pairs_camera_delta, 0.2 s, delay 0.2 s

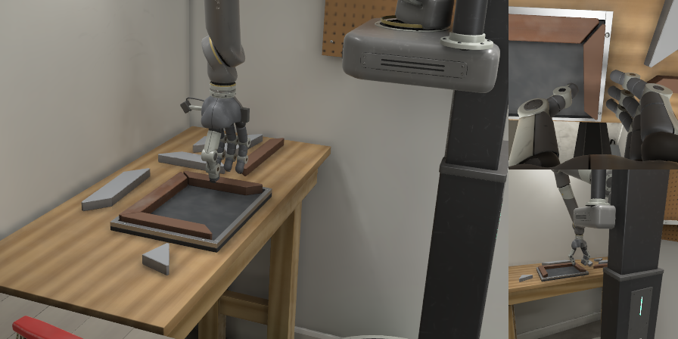R -77 -5 1642, -3 94 35, 38 -32 87, 54, tips 0 -39 176, 30 37 178, 0 37 178, -30 38 178. Camera 639, 3 -94 -35

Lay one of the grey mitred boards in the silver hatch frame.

position x=+10 y=-52 z=+71 rotation rx=-0.6 ry=+19.2 rz=+7.0 grip=+17 thumb thumb_x=+0 thumb_y=-9 thumb_z=+0 index index_x=+0 index_y=+8 index_z=+0 middle middle_x=+0 middle_y=+8 middle_z=+0 ring ring_x=+0 ring_y=+7 ring_z=+0
